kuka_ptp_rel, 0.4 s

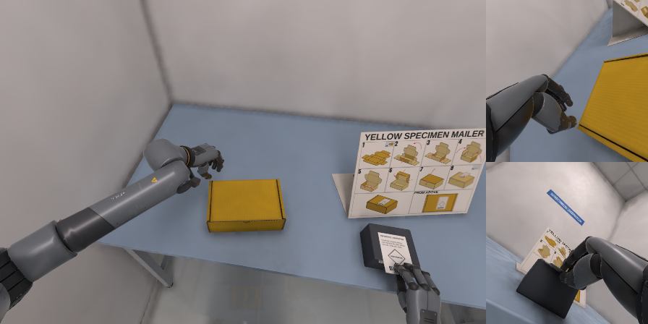R joints -12 69 -72 81 -89 -94 168, 302 -418 860, 87 -18 -47, 46 -9 88, 0, tips 17 39 123, 24 55 125, 6 55 124, -13 52 121. L joints 25 44 -47 104 35 -44 18, 586 97 926, 12 -9 -99, -78 60 -15, 19, tips 17 -27 124, 25 -63 125, 6 -62 125, -14 -63 121. Torso joints 768. Base. Head 0 50. Camera 127 0 1519, 64 0 -77, 0 -100 0

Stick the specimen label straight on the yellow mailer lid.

R: PTP_REL {A1 -1.12, A2 1.23, A3 -0.06, A4 1.95, A5 -0.19, A6 -1.06, A7 -0.56}
R: SET_thumb({thumb_x 0.0, thumb_y 2.6, thumb_z -1.3})
R: SET_index({index_x -0.5, index_y -1.6, index_z -0.8})
R: SET_middle({middle_x 0.0, middle_y -1.0, middle_z -0.5})
R: SET_ring({ring_x 0.0, ring_y -1.3, ring_z -1.2})
L: PTP_REL {A1 -0.21, A2 0.16, A3 0.09, A4 0.35, A5 -0.15, A6 -0.02, A7 0.11}
L: GRIP(3.9)
L: SET_thumb({thumb_x 0.1, thumb_y -5.8, thumb_z 0.0})
L: SET_index({index_x -0.7, index_y 6.9, index_z 0.1})
L: SET_middle({middle_x 0.0, middle_y 6.3, middle_z 0.1})
L: SET_ring({ring_x 0.6, ring_y 6.2, ring_z 0.1})
